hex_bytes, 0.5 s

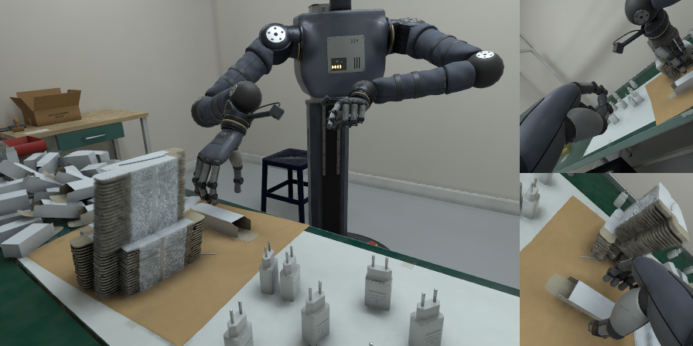R -93 292 745, -1 100 -2, -63 -2 -78, 63, tips 14 8 125, 21 86 126, 4 86 125, -12 86 122, -28 89 109. L 189 214 874, -23 75 -62, 39 65 65, 0, tips 33 -78 94, 29 -110 121, 6 -40 64, -10 -37 59, -22 -37 55. Camera 374, -2 32 95, 100 6 0

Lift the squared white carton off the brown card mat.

7FC82F8518367E2826579800800800800800800800800800800800800800800800823844813833806823FFF800800800800800800800800800800800800800800800
